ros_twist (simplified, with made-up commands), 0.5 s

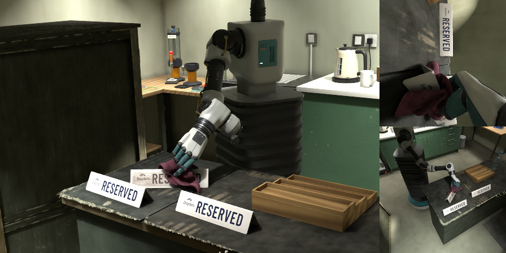R 523 -573 44, -28 -58 -76, 89 -45 1, 14, tips 14 27 124, 15 66 125, 6 46 63, -10 43 56, -22 42 51. Base. Camera 1980 -1080 600, -90 34 -26, 37 93 -5

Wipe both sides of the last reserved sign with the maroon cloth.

twist: {linear: {x: -0.094, y: -0.185, z: 0.002}, angular: {x: 0.00, y: 0.00, z: 0.00}}
gripper: {position: 0.000}
thumb: {thumb_x: 0.000, thumb_y: 0.000, thumb_z: 0.000}
index: {index_x: 0.000, index_y: 0.000, index_z: 0.000}
middle: {middle_x: 0.000, middle_y: 0.000, middle_z: 0.000}
ring: {ring_x: 0.000, ring_y: 0.000, ring_z: 0.000}
little: {little_x: 0.000, little_y: 0.000, little_z: 0.000}
cmd_vel: {linear: {x: 0.000, y: 0.000}, angular: {z: 0.000}}
